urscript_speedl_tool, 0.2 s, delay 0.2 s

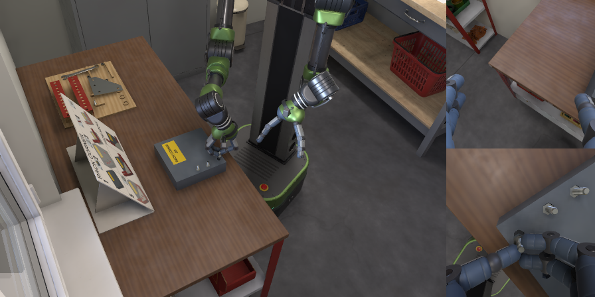R 35 1152 1011, -13 99 -5, -99 -13 -4, 0, tips 0 -9 129, 12 9 131, -12 5 130. L 232 1016 934, -26 77 -59, -85 11 52, 126, tips 0 75 145, 12 -74 147, -12 -74 147. Base. Camera 1229, 3 74 67, 100 -4 0

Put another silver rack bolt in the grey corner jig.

speedl(in_tool([0.005, 0.000, 0.021, 0.03, 0.06, -0.04]), a=5) # right
rq_move(255) # right
set_thumb([0.000, 0.000, 0.000]) # right
set_index([0.000, 0.000, 0.000]) # right
set_middle([0.000, 0.000, 0.000]) # right
speedl(in_tool([0.000, 0.000, 0.000, 0.00, 0.00, 0.00]), a=5) # left
rq_move(0) # left
set_thumb([0.000, 0.000, 0.000]) # left
set_index([0.000, 0.000, 0.000]) # left
set_middle([0.000, 0.000, 0.000]) # left
set_base([0.000, 0.000, 0.00])
